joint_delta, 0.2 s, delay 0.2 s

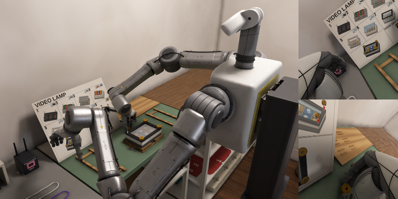R joints 91 8 -111 57 -98 84 -42, 639 4 18, 1 -1 -100, 37 -93 2, 20, tips 15 31 134, 26 66 136, 7 67 135, -11 44 71. L joints 9 46 6 128 42 -93 25, 541 440 162, 0 -1 -100, -100 0 0, 104, tips 7 24 126, 25 -126 126, 7 -126 127, -11 -127 123. Torso joints 796. Base. Camera -246 914 830, 56 -70 -45, -78 -63 1

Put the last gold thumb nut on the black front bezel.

R500501500502500500502483t501512497i499492498m500494498r500500498 Lt500499500m500501500r500500500 B500500500
